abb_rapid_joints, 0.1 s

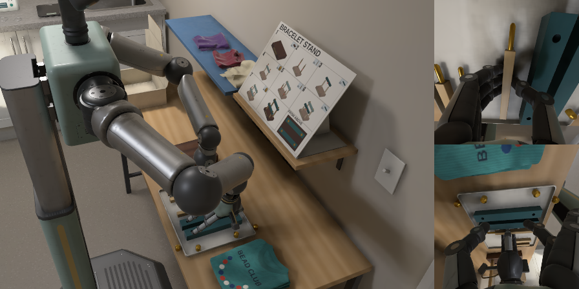R joints 90 75 -120 120 -53 -3 -49, 374 -309 116, 0 27 -96, -100 1 1, 60, tips 0 -40 145, 23 102 130, 0 38 146, -23 103 129. L joints 72 -17 -114 71 -66 -11 -92, 378 -153 21, 1 0 -100, -1 -100 0, 10, tips 0 15 144, 23 -12 146, 0 -13 146, -23 -13 146. Torso joints 846. Base. Camera -17 -1105 1113, 33 72 -61, 92 -39 3
T_ROB_R: MoveAbsJ [90.2,74.6,-120.2,120.2,-52.9,-2.6,-48.9], vmax, fine, tool0;
T_ROB_R: g_MoveTo 60.2;
T_ROB_R: Set_thumb [0.0,-40.0,144.7];
T_ROB_R: Set_index [23.0,101.5,130.2];
T_ROB_R: Set_middle [0.0,37.9,146.4];
T_ROB_R: Set_ring [-23.0,102.6,129.1];
T_ROB_L: MoveAbsJ [71.7,-16.7,-114.2,70.9,-66.4,-11.1,-91.6], vmax, fine, tool0;
T_ROB_L: g_MoveTo 9.9;
T_ROB_L: Set_thumb [0.0,14.9,144.3];
T_ROB_L: Set_index [23.0,-12.5,146.4];
T_ROB_L: Set_middle [0.0,-12.7,146.2];
T_ROB_L: Set_ring [-23.0,-13.0,146.1];
Set_torso [845.8];
Set_base [0.0,0.0,0.0];

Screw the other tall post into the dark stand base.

T_ROB_R: g_MoveTo 60.5;
T_ROB_R: Set_thumb [0.0,-39.6,145.3];
T_ROB_R: Set_index [23.0,102.9,128.8];
T_ROB_R: Set_middle [0.0,38.3,146.5];
T_ROB_R: Set_ring [-23.0,102.5,129.2];
T_ROB_L: MoveAbsJ [71.8,-16.7,-114.1,71.1,-66.4,-11.0,-91.6], vmax, fine, tool0;
T_ROB_L: g_MoveTo 0.0;
T_ROB_L: Set_thumb [0.0,-9.4,131.1];
T_ROB_L: Set_index [23.0,0.9,140.8];
T_ROB_L: Set_middle [0.0,0.6,140.5];
T_ROB_L: Set_ring [-23.0,-0.2,140.5];
